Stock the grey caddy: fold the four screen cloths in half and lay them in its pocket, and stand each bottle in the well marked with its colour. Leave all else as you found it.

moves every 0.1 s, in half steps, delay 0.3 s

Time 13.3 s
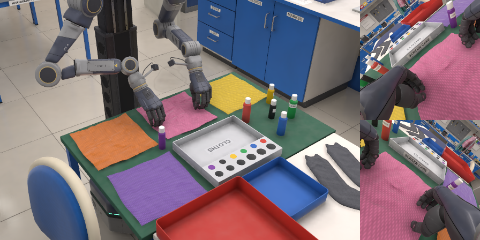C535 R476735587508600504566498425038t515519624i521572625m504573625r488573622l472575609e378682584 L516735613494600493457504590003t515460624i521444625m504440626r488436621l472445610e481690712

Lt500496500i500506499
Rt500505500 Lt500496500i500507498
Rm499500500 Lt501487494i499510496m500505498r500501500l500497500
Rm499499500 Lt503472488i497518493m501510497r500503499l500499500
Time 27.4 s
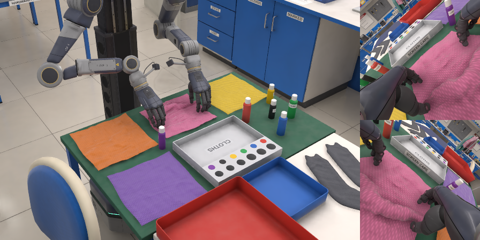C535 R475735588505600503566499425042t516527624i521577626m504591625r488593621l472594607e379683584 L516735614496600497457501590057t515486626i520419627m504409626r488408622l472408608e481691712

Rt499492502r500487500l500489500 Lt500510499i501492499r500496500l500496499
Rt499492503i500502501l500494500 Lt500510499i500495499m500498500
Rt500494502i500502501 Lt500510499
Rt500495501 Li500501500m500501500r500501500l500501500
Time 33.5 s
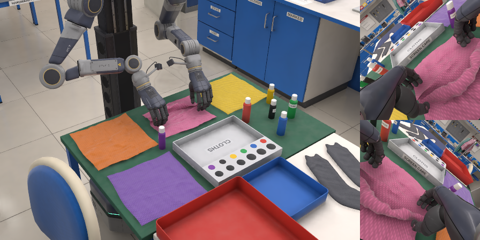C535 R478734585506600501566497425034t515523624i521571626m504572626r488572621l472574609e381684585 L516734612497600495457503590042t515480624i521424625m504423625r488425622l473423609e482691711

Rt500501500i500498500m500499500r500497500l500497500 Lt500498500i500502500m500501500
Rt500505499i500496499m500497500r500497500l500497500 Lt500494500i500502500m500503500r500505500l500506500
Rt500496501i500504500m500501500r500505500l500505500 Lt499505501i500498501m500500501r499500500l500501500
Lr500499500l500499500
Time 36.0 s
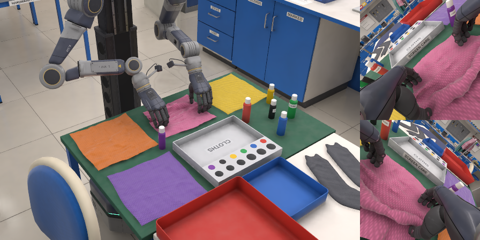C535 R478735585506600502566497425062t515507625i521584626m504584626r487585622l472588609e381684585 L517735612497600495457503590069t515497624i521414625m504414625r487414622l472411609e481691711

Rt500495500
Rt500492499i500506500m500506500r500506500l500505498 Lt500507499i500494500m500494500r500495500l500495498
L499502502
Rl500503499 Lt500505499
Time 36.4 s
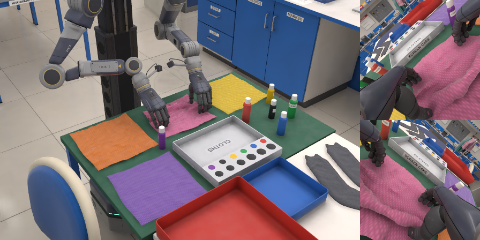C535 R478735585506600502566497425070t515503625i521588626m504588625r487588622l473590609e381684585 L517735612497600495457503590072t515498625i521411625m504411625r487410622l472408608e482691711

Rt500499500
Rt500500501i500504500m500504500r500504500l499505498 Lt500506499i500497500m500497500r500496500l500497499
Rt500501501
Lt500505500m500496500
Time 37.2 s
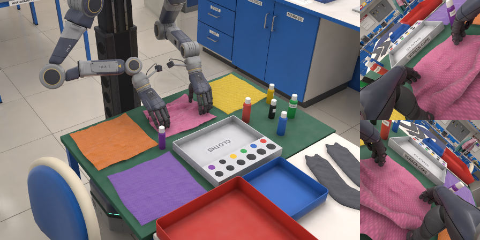C535 R478735585506600502566497425084t515497625i521596626m504596625r487597622l472597606e381684585 L516735612497600495457503590089t515507624i521403625m504403625r487402622l472402606e481691711

Rt500496499m500501500l500502499 Lt500501500i500499500
Rt499493498i500504499m500504500r500504500l500504498 Lt500503499i500497500m500497500r500496500l500496498
Rt499492497l500504498 Li500497500
Rt499493498i500503500
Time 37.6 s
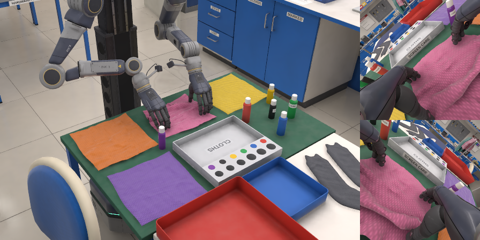C535 R478735585506600502566498425089t515495625i521599626m504599625r487600622l472598606e381684585 L517735612496600495457503590095t515510624i521400625m504399625r487400622l472401605e482691711

Rt500495498
hold
Rt500499499
R500498503t500502501 Lt500500499
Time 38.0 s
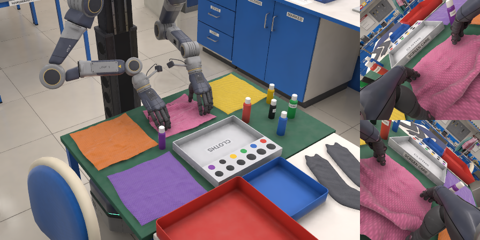C535 R478735585506600502566498425096t515488623i521603625m504602625r487603622l472602604e381684585 L516735612496600496457503590096t515511623i521397625m504397625r487396622l472398603e482691711

Rt500503502 Lt500499500
Rt500503502
Rt500503501 Lt500498501
R499500502t501499500i500503499m500504500r500504500l500502499 Lt500499500i500497499m500497500r500497500l500498499
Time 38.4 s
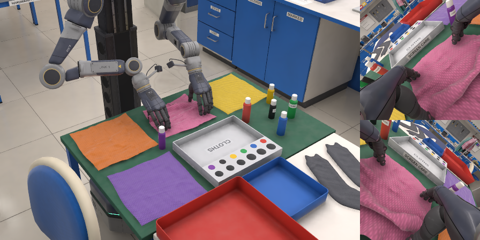C535 R478735585506600501566497425096t515488622i521603625m504603625r487603622l472602604e381684585 L516735612497600495457503590096t515512623i521397625m504397625r487396622l472397603e481691711

hold
Rl500502499
Rt500498500 Lt500499500
Lt500498500
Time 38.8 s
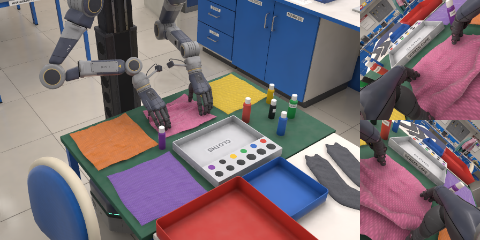C535 R478735585506600501566497425096t515489623i521605624m504606625r487607622l472603603e381684585 L516735612497600495457503590096t515511623i521395624m504394625r487393622l472396602e481691711

hold
Lt501497501
Lt501499501
Lt500501501
Rt500501500 Lt500503500
Lt500503499
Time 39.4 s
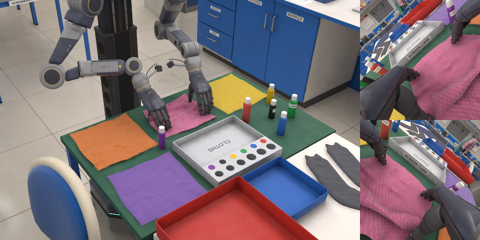C535 R478735585506600501566497425096t515487622i521606624m504606625r487607622l472604602e381684585 L516735612497600495457503590096t515509623i521394624m504394625r487393622l472396602e481691711

Lt500503498
Rt500500501
hold
Lt500501501
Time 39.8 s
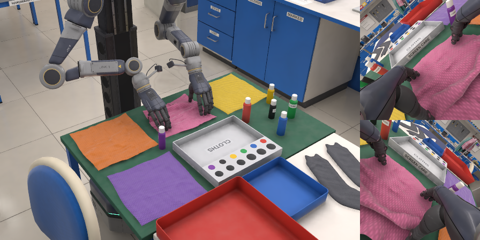C535 R478735585506600501566497425096t515488622i521606624m504606625r487607622l472604602e381684585 L517735612497600495457503590096t515511623i521394624m504394625r487393622l472396602e482691711

hold
hold
L500500503
Rt500501500
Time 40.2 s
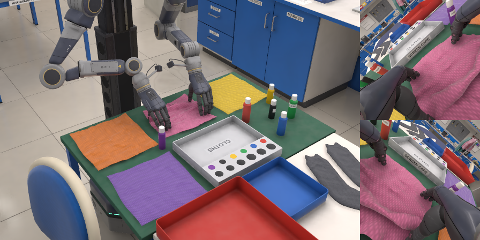C535 R478735585506600502566497425096t515487623i521606624m504606625r487607622l472604602e381684585 L516735612497600495457503590096t515513622i521394624m504394625r487393622l472396602e481691711

hold
L499500502
Lt499500500
hold
hold
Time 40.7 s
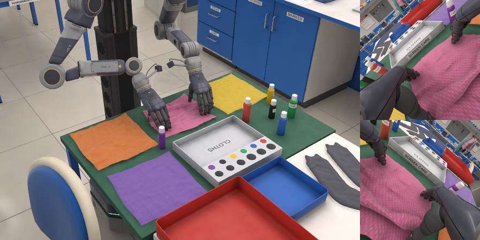C535 R478735585506600501566497425096t515488623i521606624m504606625r487607622l472604602e381684585 L517735612497600495457503590096t516512623i521394624m504394625r487393622l472396602e481691711

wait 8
Rt500499499
Rt500497498
Rt500499500
Rt500501501
hold
hold
Lt499499500
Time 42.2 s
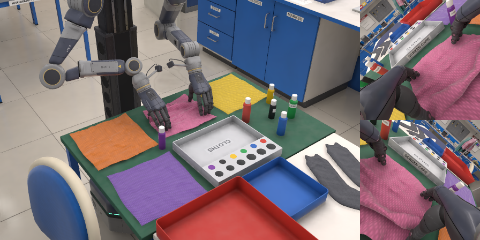C535 R478735585506600501566497425096t515486622i521606624m504606625r487607622l472604602e381684585 L516735612496600495457503590096t515512623i521394624m504394625r487393622l472396602e481691711

hold
hold
hold
hold
Lt499498500
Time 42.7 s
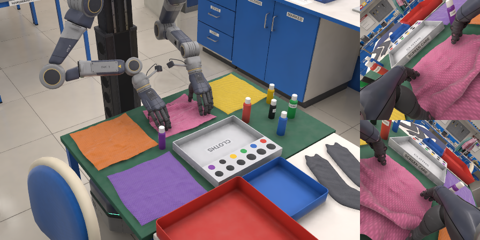C535 R478735585506600501566497425096t515487622i521606624m504606625r487607622l472604602e381684585 L516735612496600495457503590096t515512623i521394624m504394625r487393622l472396602e481691711

hold
hold
Lt500498500
Lt500497500
hold
hold
Lt501499501
hold
hold
Lt501499500
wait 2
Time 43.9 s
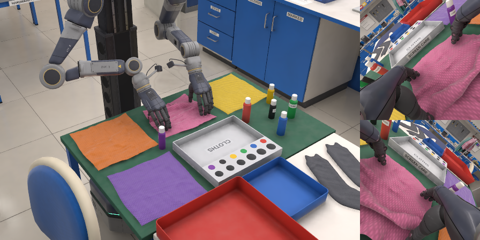C535 R478735585506600501566497425096t515487622i521606624m504606625r487607622l472604602e381684585 L517735612497600495458503590096t515508623i521394624m504394625r487393622l472396602e481691711

Lt501500500
hold
Lt502500500
hold
R496500505498500499500 L499500504497500498500
R494500508495500496500 L498498506495500496500t501499500
R491500509 L497500508
R491502509 L497500508t500499501
R490502510 L498502506
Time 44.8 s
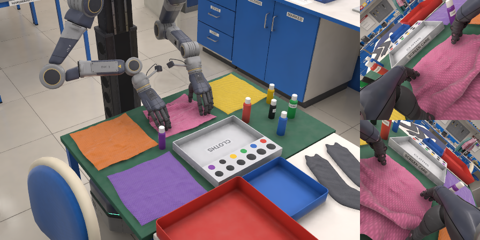C535 R478735586506600501566496425096t515488623i521606624m504606625r487607622l472604602e380684584 L517735612498600494458504590096t516508623i521394624m504394625r487393622l472396602e481690712

R490504510 L498502506
R491502509t500497499 L499502509t500502499
R492502511 L499504509
R492502511 L496504509t499504499
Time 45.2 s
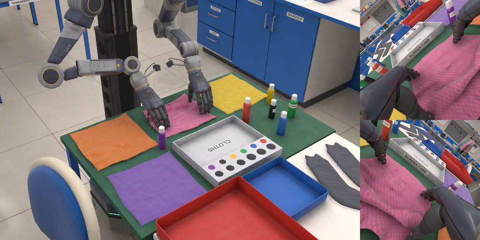C535 R477735587507600500566495425096t515490623i521606624m504606625r487607622l472604602e379683584 L516735613498600493458505590096t517505624i521394624m504394625r487393622l472396602e480690713

R491502509t500496498 L497502510t499503500
R491502509 L497502510t499503500
R492502511t499496498
R492502511e502494487 L497504508t498503499
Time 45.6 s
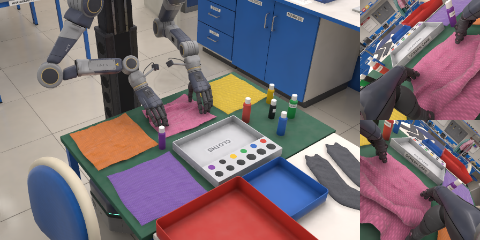C535 R475735589507600500566495425096t515489623i521606624m504606625r487607622l472604602e379682584 L516735614498600493458505590095t517504624i521394624m504394625r487393622l472396602e480689714

R493500510t499496498e509488474 L499504509
R493500510e512486469 L499504509
R493500510e512484469 L499504509
R493500510t501502501e515484469 L497502510t499504499
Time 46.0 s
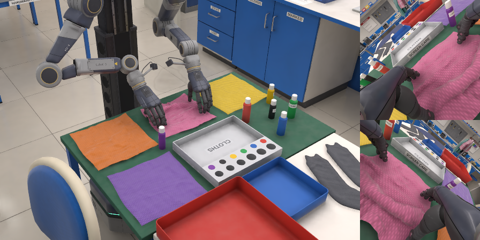C535 R474735590507600500566495425096t515487622i521606624m504606625r487607622l472604602e379681581 L516735615498600493458505590094t517503625i521394624m504394625r487393622l472396602e479689715

R494500508t501503502e519484467
R494498508t501504502e523482465 L497502508
R494500508e526480464
R495500506t501502501e519488477 L498502506
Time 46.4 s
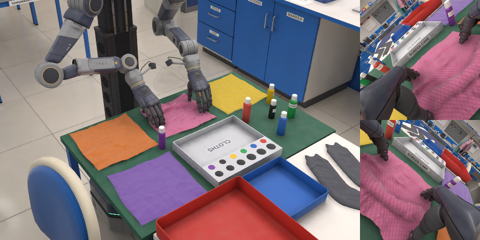C535 R472735592507600499566495425096t514485621i521606624m504606625r487607622l472604602e382677574 L515735616498600494458505590096t516504624i521394624m504394625r487393622l472396602e479688716

Rt501501500e509496491
hold
Rt502499499
Rt501497499
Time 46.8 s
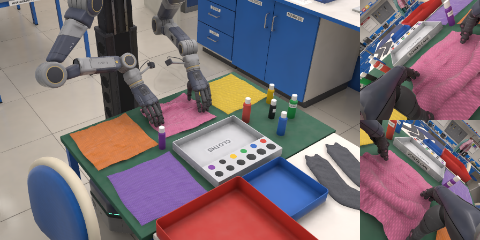C535 R471735593507600500566495425096t514489623i521606624m504606625r487607622l472604602e386674568 L515735616498600493458505590096t516505624i521394624m504394625r487393622l472396602e479687717

Rt501495498
Rt501495498
Lt500502500
R500494503500500500500 L500496503
R500480503502500501500t500502502 L500482500502500501500
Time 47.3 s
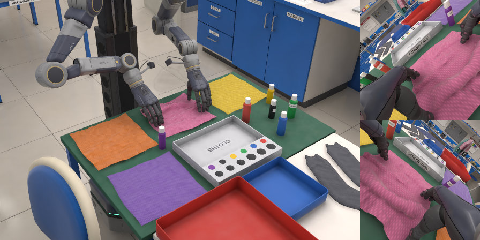C535 R471735593507600500566495425096t515486622i521606624m504606625r487607622l472604602e386674568 L515735617498600494458505590096t515505624i521394624m504394625r487393622l472396602e479687717

R503468500503500502500t499514503i500494501m500493500r500493500l500495503 L500470497503500502500t500489502i500506501m500507500r501507500l500505503
R507468493t499518503i500488501m500488500r500488500l500491505 L500468493t500485501i500512501m500512500r501512500l500509505
R514474488t499512501i500486501m500488500r500489500l500491504 L500474490i500513501m500512500r500511500l500509504
R517482487t500512500i500488500m500488500r500489500l501490504 L498482489t500492499i500512500m500512500r500511500l501510504
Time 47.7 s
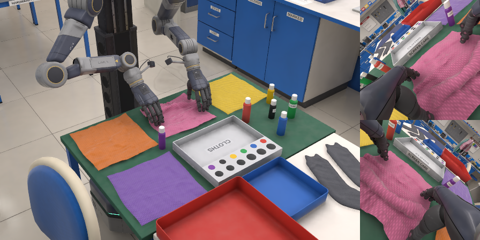C535 R471732593506600501566496425096t516486622i521606624m504606625r487607622l472604602e386674568 L515732617497600495458504590096t515507624i521394624m504394625r487393622l472396602e479688715

R515490489t500512500i500488500m500488500r500488500l501492503 L499490492t499492499i500511500m500512500r500511500l501508503
R511496491t500511500i500489500m500488500r500488500l500490502 L500496493t499496500i500511500m500512500r500511500l500510502
R509500494t500510500i500490500m500488500r500488500l500491501 L501500496t500496500i500511500m500512500r500511500l500508501
Rt500506500i500497500m500498500r500493500l500493500 Lt500497500i500505500m500505500r500505500l500504500
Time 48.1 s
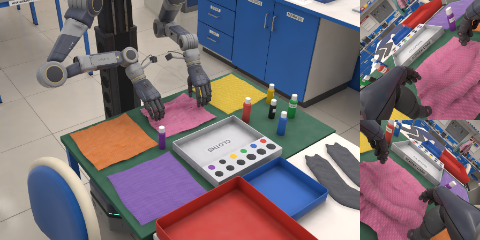C535 R474727590506600501566497425070t515505624i521589626m504590625r487592622l472592608e387674568 L515728614497600496458503591065t516491625i521411626m504410625r488409622l472408608e481690713

R500504500t500499500i500498500m500499500r500499500l500501499 L499504502i500504500m500504500r500505500l500503500
R499512502t500501500i500497500m500499500r500498500l500497500 L499514502t500497500r500503500l500504500
R499520502t501515498i500490499m500493499l500497500 L499522502t500496500i500504500m500503500
R499524502t500501500i500499500m500499500 L499522502t500499500i500501500m500501500l500500499
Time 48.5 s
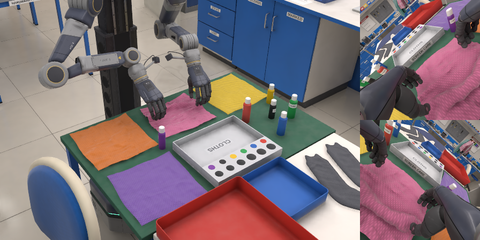C535 R476728589506600501566497425048t515516624i521579626m504580625r487579622l473581610e387675568 L515727613497600495458503591049t515485624i521422626m504422626r488420622l473417610e481691712

R499522502t500499500m500499500 L499520502t500499500l500501500
R499518502i500504500 L500518503i500499500
R499514502 L500514503l500501500
R499510502t500499500 L499510502
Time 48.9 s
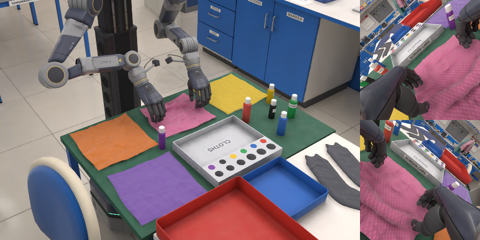C535 R476732589506600501566497425039t515521624i521574625m504577625r487577622l473579609e387675568 L515732613497600495458503591043t515483624i521425626m504424625r488422622l472420609e481690713

R500506503 L499506502
hold
hold
R500502500t501501500i500498500m500498500r500498500l500498500 L501504498t500498500i500501500m500502500r500503500l500502500
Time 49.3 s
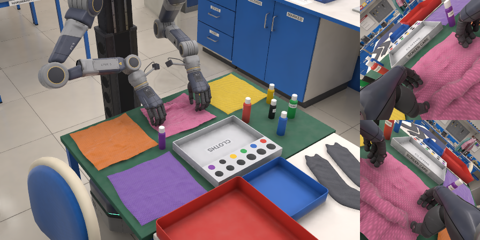C535 R476735589506600501566497425044t515518624i521576625m504577625r487577622l473579609e387675569 L515735613497600495458503591044t515483624i521424626m504424625r488423622l472421609e481690713

R503502500t501509499i500496500r500494500l500495500 Lt501493499i500505499m500502499r500508500l500507500
R504502498t502522496i500489499m500495499l500495500 L502502497t502480496i500511498m500505499
Rt503534490i500484496m500492498r500496500l500496500 Lt503467491i499516496m500508498
R504500495t503531489i499483496m500490498r500496500l500496500 L504502495t503468489i499516496m500510498r500503500l500503500
